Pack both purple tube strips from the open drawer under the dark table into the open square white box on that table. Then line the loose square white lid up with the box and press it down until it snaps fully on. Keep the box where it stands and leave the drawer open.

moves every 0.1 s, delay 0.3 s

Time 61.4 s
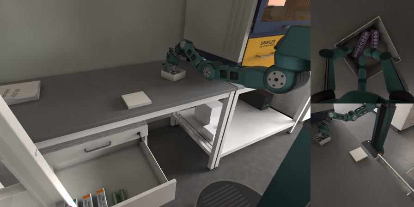C531 R527606548497593537594516469026t500464652i512507652m488507653e575577465

R500493500
hold
R500500500
hold
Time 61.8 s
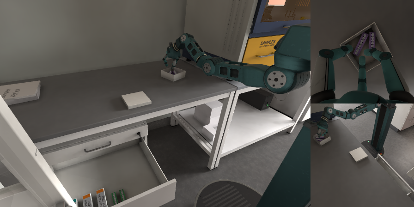C531 R527598548497593537594516469026t500464652i512507652m488507653e574571466

Rt500495501i502501500m503498499
Rt500494501m504498498
Rt500494501i504502502m504498498
Rt500494501i504502502m504498498
Rt500494501i504502502m504498498
Rt500494501i504502502m504498498
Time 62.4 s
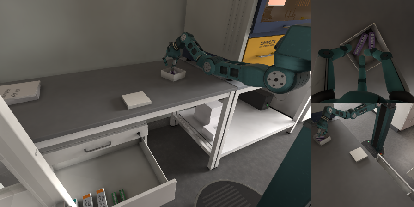C531 R527598548497593537594516469028t500460653i513507652m490506652e574571466

Rt500494500i504502501m504498497
Rt500494500i504502501m504498497
Rt500494500i504502502m504498498
Rt500494500i504502502m504498498
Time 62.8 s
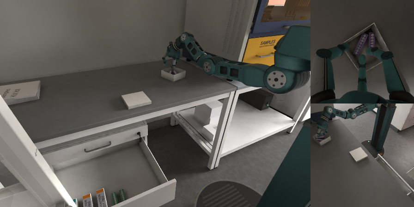C531 R527598548497593537594516469032t500453654i517510654m494503650e574571466

Rt500494499i504502501m504498497
Rt500494499i504503501
Rt500494499i504503501m502499498
R499500498t500494499i504503501m502499499
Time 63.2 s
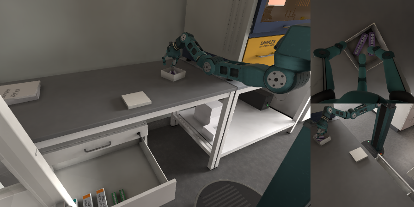C531 R527598548497593537594516469037t500446654i522512656m498501647e574571466

R494499491498499499500t500494499i504503501
R488498481497498498500t500494499i504503501
R481497469496497497500t500494499i504503501
R476499460495496496500t500495499i504503501
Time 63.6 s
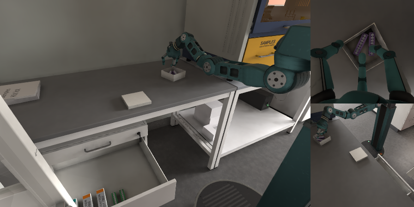C531 R527598547497593537594516469045t500439653i526515657m501499645e574571466

R474501455494496495500t500496500i505503501
R474504452494497495500
R475506451494497495500t500498500i505503501
R475507450494497496500t500497500i505503501
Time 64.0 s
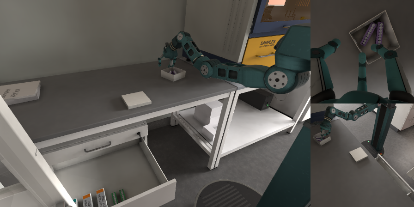C531 R520597536499595532595510472054t500432652i531518658m502499644e569574463

R475506450495497497500
R476506449496497497500i505503500
R476505449497497498500t500498500i505503500
R477504449497497499500t500498500
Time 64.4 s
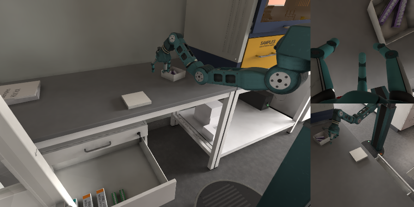C531 R510599515504597524597502476061t500429652i536521660m502499644e561580455

R477502448498496499500t500498500i505503500
R477501448498496500500t500498500i505503500
R478501448499496501500t500498500
R479500448500496502500t500498500i505503500
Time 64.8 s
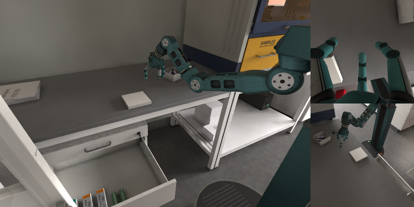C531 R500602493506598520598498481067t500426652i541524660m502499644e553586444

R480502448500496502500t500497500i505503500
R481503448499496503500
R483505452499497504500t500497500i505503500
R484505457499498505500t500497499i505503499
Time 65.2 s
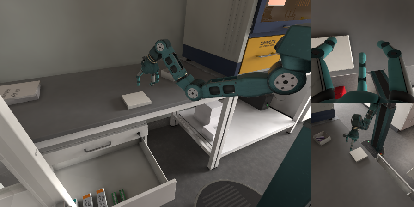C531 R491602471503598520599499487072t500423652i546527660m502499644e547591433

R487506464499498505500t500497499i505503499
R490505470499498504500t500497499i505503499
R493504478499499503500i505503499
R495503485499499502500i505503499
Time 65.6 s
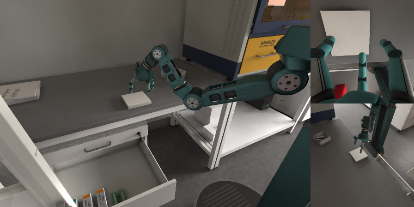C531 R484604451497598519599505491079t500419652i552530660m502499644e544596421

R498502492t500498500i505503499
R499501497500500501500i505503499
Ri505503499
Rt500498500i504503499
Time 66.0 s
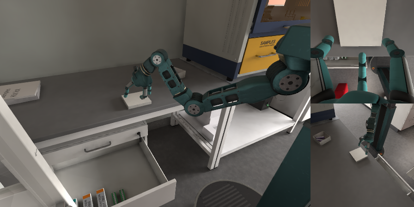C531 R480605441492598518599509493085t500417651i558533659m502499644e544600415

Rt500497499
Rt500497499i502501499
Rt500497499i502501499
Ri502501499
Rt500496499i505503498
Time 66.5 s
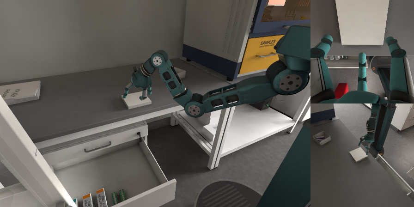C531 R480606440491598518599510493093t500413650i564537657m502499644e544600415

R500503501t500496499i505503498
R499506501t500496499i505503498
R499509501t500496498i504503498
R499510501t500495498i504502498
R500512501t500495498i504502498
R500512501t500496498i504502498
